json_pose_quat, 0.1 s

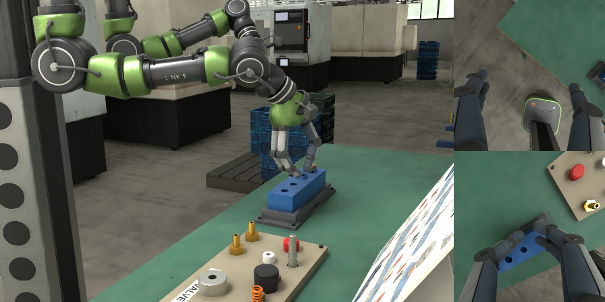R 520 -228 121, 17 -8 -98, -87 -48 -11, 15, tips 0 -17 146, 12 15 147, -12 16 147. L 507 236 219, 37 7 -93, 8 -100 -4, 126, tips 0 75 145, 12 -74 147, -12 -74 147. Base. Camera 376 -1107 397, 0 97 -26, 100 -1 -3
{"right": {"position": [0.520, -0.228, 0.121], "rotation": [0.007, -0.855, 0.510, -0.094], "gripper": 0.015, "thumb": [0.000, -0.017, 0.146], "index": [0.012, 0.015, 0.147], "middle": [-0.012, 0.016, 0.147]}, "left": {"position": [0.507, 0.236, 0.219], "rotation": [0.029, -0.981, -0.037, -0.190], "gripper": 0.126, "thumb": [0.000, 0.075, 0.145], "index": [0.012, -0.074, 0.147], "middle": [-0.012, -0.074, 0.147]}, "base": [0.000, 0.000, 0.000]}

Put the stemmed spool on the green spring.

{"right": {"position": [0.499, -0.291, 0.118], "rotation": [0.006, -0.849, 0.511, -0.133]}, "left": {"position": [0.506, 0.237, 0.219]}}
